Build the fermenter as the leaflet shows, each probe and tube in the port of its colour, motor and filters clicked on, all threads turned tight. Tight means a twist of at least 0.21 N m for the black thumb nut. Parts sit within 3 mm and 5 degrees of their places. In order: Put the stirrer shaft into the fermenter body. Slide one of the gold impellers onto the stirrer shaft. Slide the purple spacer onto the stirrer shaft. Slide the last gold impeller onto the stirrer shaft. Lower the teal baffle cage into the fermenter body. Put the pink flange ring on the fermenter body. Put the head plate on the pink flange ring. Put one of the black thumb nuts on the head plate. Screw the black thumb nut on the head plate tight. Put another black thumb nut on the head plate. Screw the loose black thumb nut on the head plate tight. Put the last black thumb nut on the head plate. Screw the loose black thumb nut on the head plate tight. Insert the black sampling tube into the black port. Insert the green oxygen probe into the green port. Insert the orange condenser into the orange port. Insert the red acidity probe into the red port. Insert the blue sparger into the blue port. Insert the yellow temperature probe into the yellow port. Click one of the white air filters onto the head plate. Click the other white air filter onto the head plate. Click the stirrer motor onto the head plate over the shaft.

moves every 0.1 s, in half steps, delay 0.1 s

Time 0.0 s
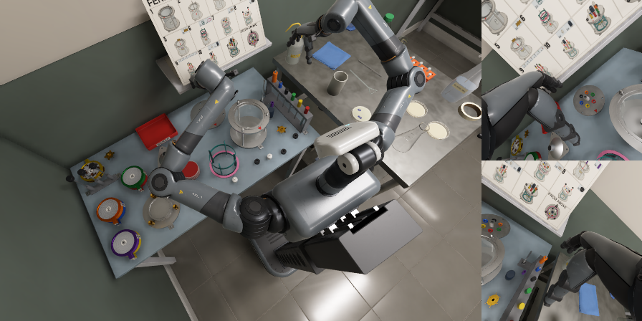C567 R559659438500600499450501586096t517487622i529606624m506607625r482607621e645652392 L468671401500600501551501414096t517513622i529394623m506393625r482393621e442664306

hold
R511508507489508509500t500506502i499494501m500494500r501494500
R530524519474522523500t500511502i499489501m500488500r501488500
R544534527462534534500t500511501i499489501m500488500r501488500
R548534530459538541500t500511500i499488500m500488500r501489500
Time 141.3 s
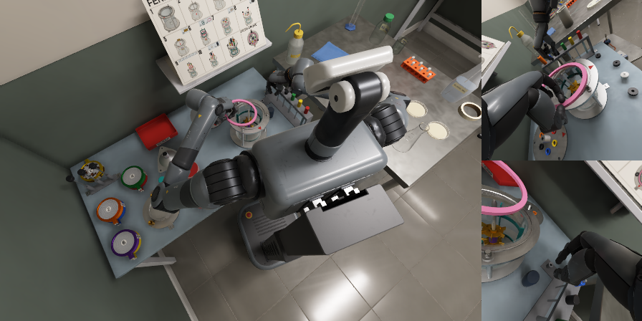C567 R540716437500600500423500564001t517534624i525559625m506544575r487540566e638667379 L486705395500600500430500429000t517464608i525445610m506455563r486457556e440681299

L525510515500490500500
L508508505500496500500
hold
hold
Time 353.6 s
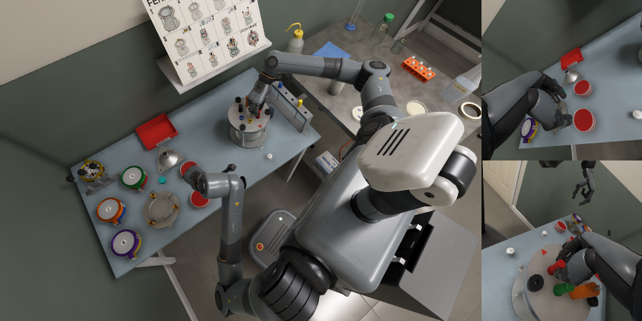C567 R519708403498600493436494423007t517534623i525562625m506553624r486543556e612645392 L462697318498600500579502439037t517480624i526427625m506427625r487460566e493694225

Rt500499500i500501500
Rt500498500i500501500m500502500
Rt500498500i500502500m500503500
R500502500t500498500i500502500m500504500
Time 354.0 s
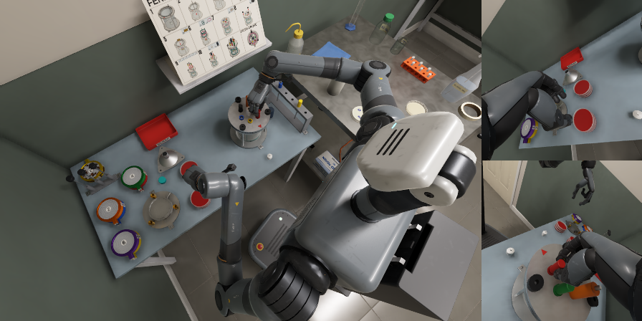C567 R519708403498600493436494423010t516532624i525564625m506554624r486543556e612645392 L462697318498600500579502439037t517480624i526427625m506427625r487460566e493694225

Rt500495500i500505500m500508500r500499502
Rt500497500m500510500r500499505
Ri500501499r500499505
Ri500498499r500499505
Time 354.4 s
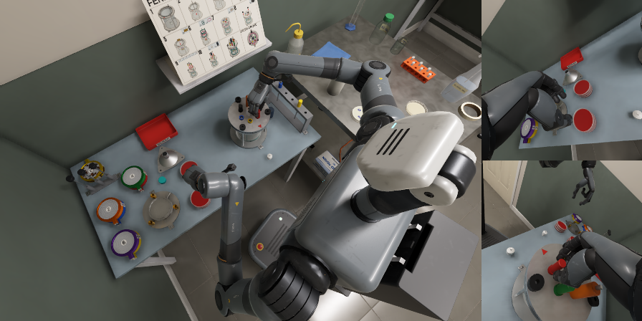C567 R519708403498600493436494423020t516529624i525568625m506561624r487542558e611645392 L462697318498600500579502439037t517480624i526427625m506427625r487460566e493694225

Ri500497500r500499505
Rr500499505
Rr500499504
hold
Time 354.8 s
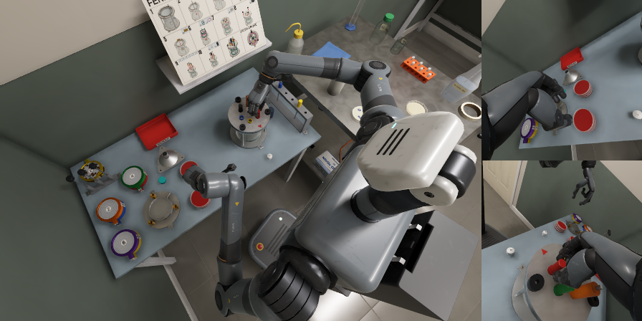C567 R519708403498600493436493423021t516528623i525566625m506566624r487541564e611645392 L462697318498600500579502439037t517480624i526427625m506427625r487460566e493694225

hold
R500472500t500494500i500505500m500505500
R504448502498502501500
R511442514500512500500
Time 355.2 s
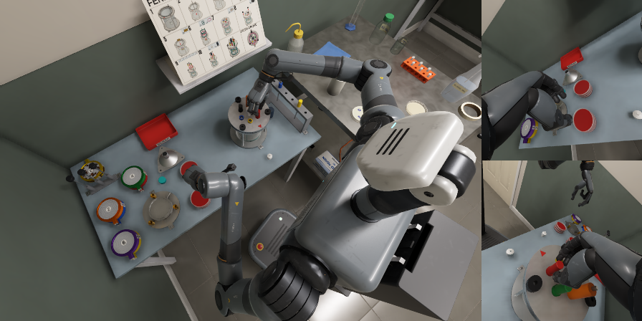C567 R519704404498600493436493423025t516526624i525568625m506568624r487540567e612645392 L462697318498600500579502439037t517480624i526427625m506427625r487460566e493694225

R519450533502524499500
R533468559502532499500
R545486580502534499500
R549500590502536499500e528472493
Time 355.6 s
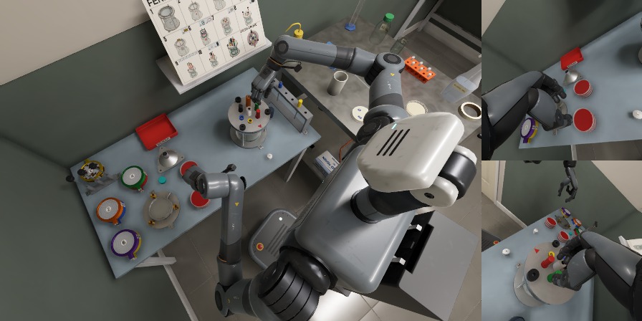C567 R525695413497600495423494437032t516523623i526571625m506571624r487540567e618638391 L462697318498600500579502439037t517480624i526427625m506427625r487460566e493694225

R551508593503536498500
R552514590503534498500
R552520588503534498500
R551528586502536496500
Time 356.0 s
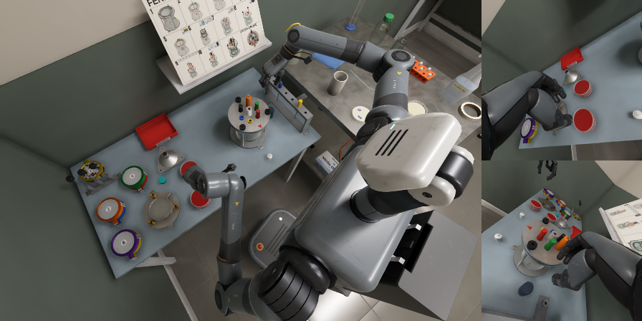C567 R536697433497600497409496460032t516523623i526571625m506571624r487540567e622634390 L462697318498600500579502439037t517480624i526427625m506427625r487460566e493695225

R552536583502536496500
R547550575502536499500
R541560564503534498500
R528558544502528496500
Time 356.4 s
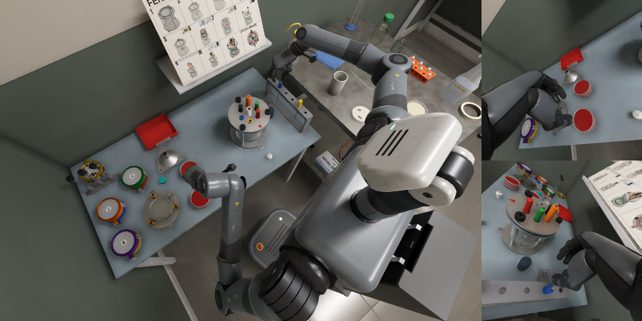C567 R547706451499600499401499486032t516523623i526571625m506571624r487540567e622637389 L462697318498600500579502439037t517480624i526427625m506427625r487460566e493695225

R516548523501522497500
R507528508502512499500
R503510501
hold
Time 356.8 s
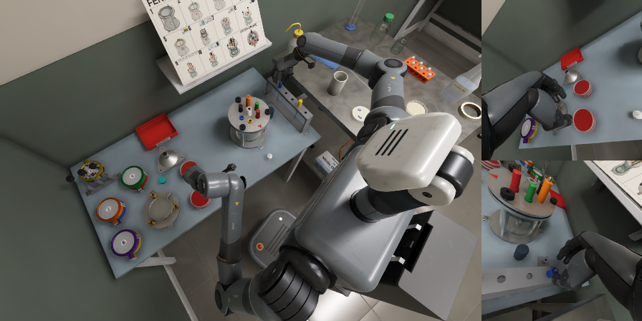C567 R551715456500600500400500499032t516522623i526571625m506571624r487540567e622641389 L462697318498600500579502439037t517480624i526427625m506427625r487460566e493695225

hold
hold
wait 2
R501514502e492502502
R502528503
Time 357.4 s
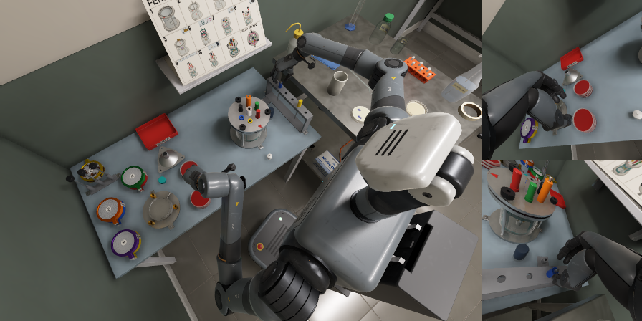C567 R551715456500600500400500499032t516522623i526571625m506571624r487540567e622641389 L462697318498600500579502439037t517480624i526427625m506427625r487460566e493695225

R499534503
R500534500
R500520500
hold
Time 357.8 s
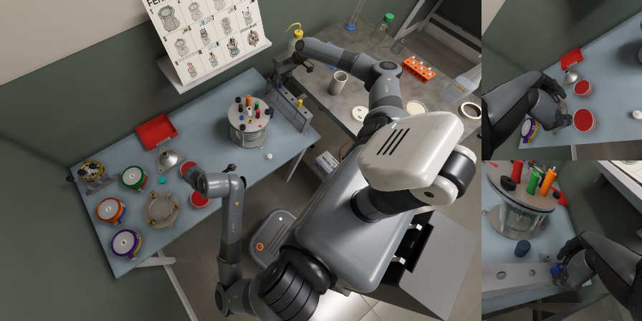C567 R551722456500600500400500499032t516522623i526571625m506571624r487540567e619644389 L462697318498600500579502439037t517480624i526427625m506427625r487460566e493694225

hold
Rt501503500i500496500m500498500
Rt501505500i499494500m500496500
Rt500505500i499494500m500496500
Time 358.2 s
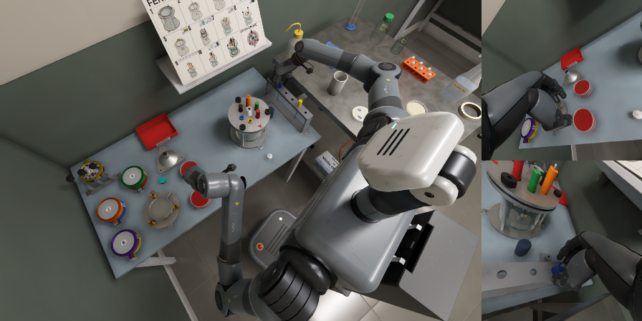C567 R551722456500600500400500499031t516523623i526570625m506571624r487540567e619645389 L462697318498600500579502439037t517480624i526427625m506427625r487460566e493694225

Rt500505500i499494499m500496500
Rt500504500i499494499m500496500
Rt500504500i499494500m500496500
Rt500504500m500495500
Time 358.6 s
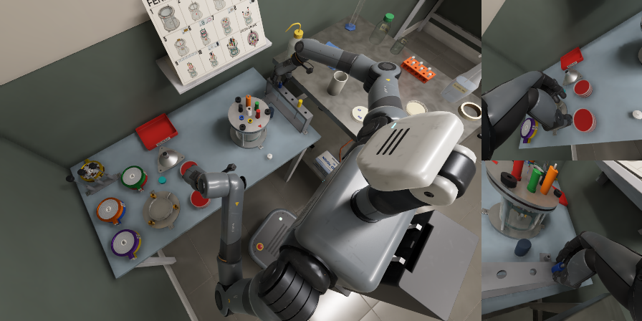C567 R551722456500600500400500499019t517529624i525562624m506566624r487540567e619645389 L462697318498600500579502439037t517480624i526427625m506427625r487460566e493694225

Rt500499500i500501500m500495500
Rm500495500
Rm500495500
Rm500495500
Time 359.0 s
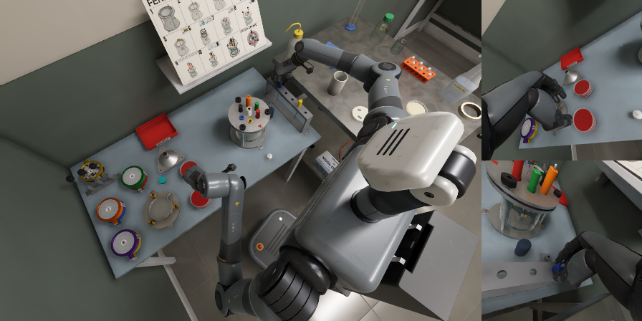C567 R551722456500600500400500499015t517529624i525561625m506560624r487540567e619645389 L462697318498600500579502439037t517480624i526427625m506427625r487460566e493694225

Rm500495500
Rt500504500i500499500m500499500
Rt501509498i500497499m500499498r500500498
Rm500499498r500500497
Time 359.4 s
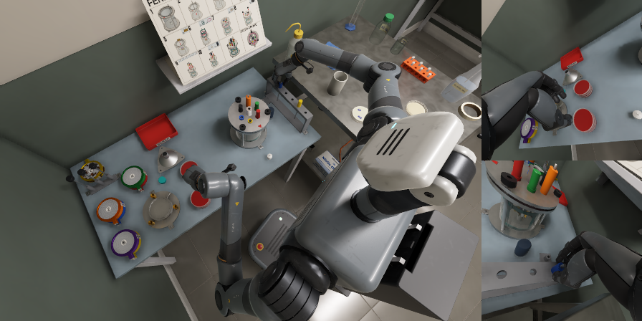C567 R551722456500600500400500499014t517528624i525562624m506556625r487540567e619645389 L462697318498600500579502439037t517480624i526427625m506427625r487460566e493694225

Rt500508498i500496499m500496498
Rt500508498i500495499m500494498r500500497
Rt500510498r500500497
Rt501511497i500495498m500494497
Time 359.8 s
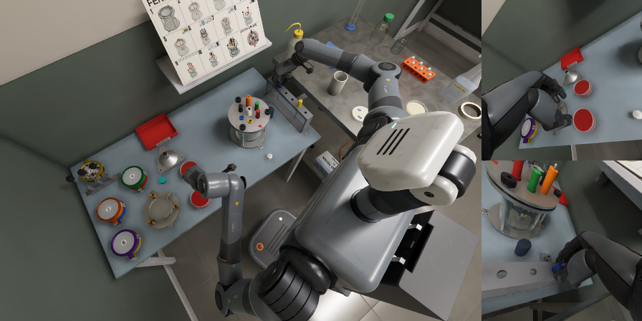C567 R551722456500600500400500499011t517531623i525561624m506557624r487540564e619645389 L462697318498600500579502439037t517480624i526427625m506427625r487460566e493694225

R500496500r500500497
R500474500i500495499
R500448500m500494498r500500497
R502432499
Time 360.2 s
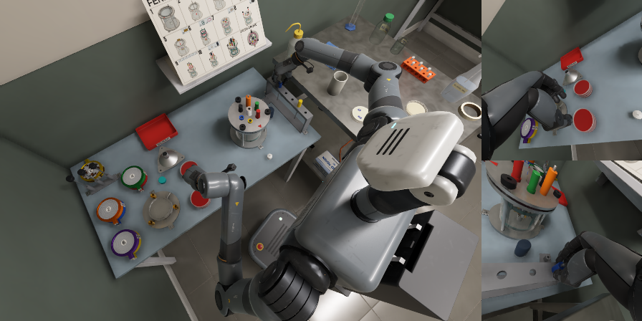C567 R551720456500600500400500499011t517531623i525560624m506556624r487540560e620644389 L462697318498600500579502439037t517480624i526427625m506427625r487460566e493694225

R501426497
R499426498i500494498r500501499
R500426500t500510497
R500426500r500501499e507460500
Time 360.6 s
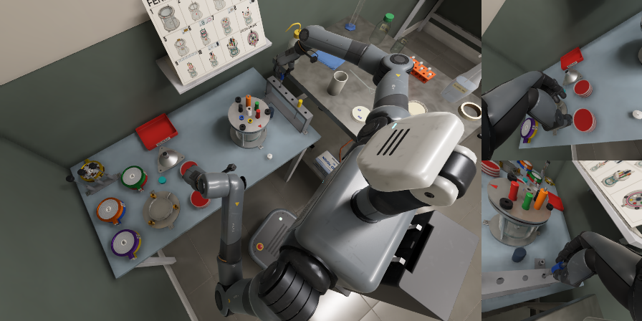C567 R551705456500600500400500499010t517531623i525560625m506556625r487540558e624636389 L462697318498600500579502439037t517480624i526427625m506427625r487460566e493694225

R498430497r500501499
R488428488
R476428472500502500500
R469430451500504500500
